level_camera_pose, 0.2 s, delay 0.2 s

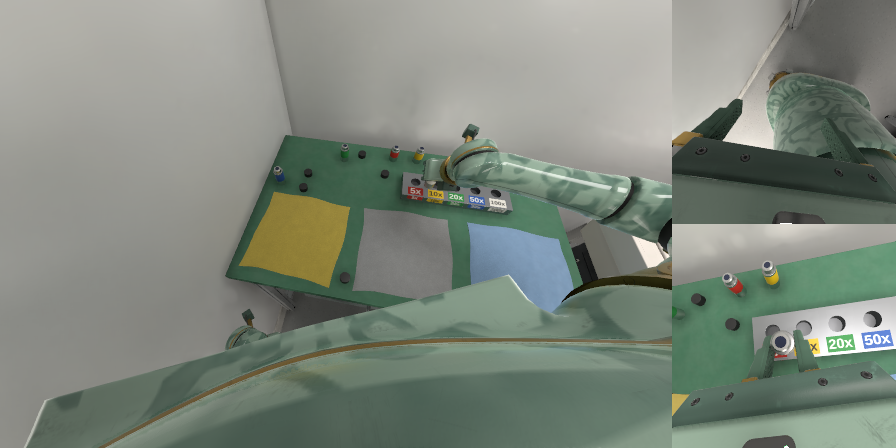R 272 484 416, 6 82 57, 99 0 -10, 27. L -204 792 -2, -1 100 0, 97 1 24, 110. Base. Camera 1351, 0 88 48, 100 0 0
R568621354506582557599500490027 L449698249499600500597501524110 B500500500

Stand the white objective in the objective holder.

R591621353516582555596500472019
